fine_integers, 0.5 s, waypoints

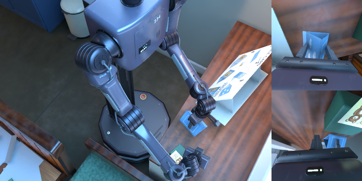R 513 -61 59, -3 63 -77, -98 -18 -11, 0. L 401 53 30, -5 -10 -99, -19 -98 10, 62. Base. Camera 567 -520 1425, -33 33 -88, 75 66 -4
51279,-6104,5884,-20004,15988,6026,0,40090,5339,2954,30252,-2936,-564,6224,0,0,0

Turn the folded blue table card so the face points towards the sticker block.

51296,-6122,5857,-20008,15994,6019,0,37957,5966,2689,30323,1273,-445,7621,-66,8,0
